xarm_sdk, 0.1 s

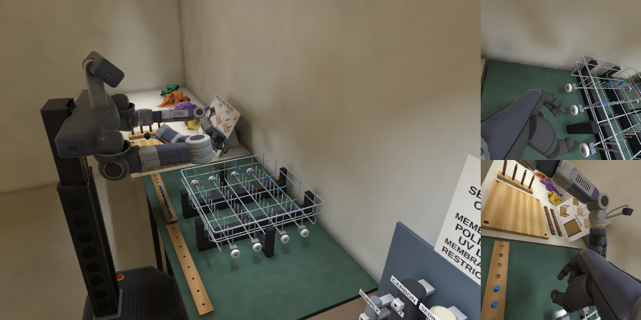R 308 153 185, 2 6 -100, 47 88 7, 11, tips 15 29 125, 15 65 125, 6 44 74, -10 40 66, -22 39 59. L 537 251 171, -16 -87 -47, -90 -6 43, 46, tips 14 -16 124, 23 -77 125, 6 -78 125, -10 -40 66, -22 -39 59. Base. Camera 264 -1349 986, 21 85 -48, 97 -23 0
right.set_servo_cartesian([308.3, 152.6, 185.1, 176.1, -0.5, 152.1])
right.set_gripper_position(94)
right.move_thumb(15.1, 28.8, 124.5)
right.move_index(15.0, 64.9, 125.2)
right.move_middle(6.2, 43.9, 74.0)
right.move_ring(-10.0, 39.9, 65.7)
right.move_little(-21.6, 39.0, 59.2)
left.set_servo_cartesian([536.8, 251.3, 171.3, 137.5, -50.6, -50.8])
left.set_gripper_position(409)
left.move_thumb(14.5, -16.0, 124.1)
left.move_index(23.4, -76.8, 125.1)
left.move_middle(5.9, -77.6, 125.2)
left.move_ring(-10.0, -40.4, 65.6)
left.move_little(-21.8, -39.4, 59.1)
base.move(0.0, 0.0, 0.0)

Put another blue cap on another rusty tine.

right.set_servo_cartesian([266.6, 165.1, 142.6, 175.5, -0.7, 163.1])
right.set_gripper_position(101)
right.move_thumb(15.2, 28.6, 124.5)
right.move_index(14.8, 65.2, 125.2)
right.move_middle(6.2, 43.9, 74.1)
right.move_ring(-10.0, 40.0, 65.8)
right.move_little(-21.3, 38.9, 59.2)
left.set_servo_cartesian([536.7, 251.4, 171.6, 137.5, -50.6, -50.8])
left.set_gripper_position(408)
left.move_thumb(14.5, -15.7, 124.1)
left.move_index(23.4, -76.9, 125.1)
left.move_middle(5.9, -77.6, 125.1)
left.move_ring(-10.0, -40.4, 65.8)
left.move_little(-21.6, -39.4, 59.1)
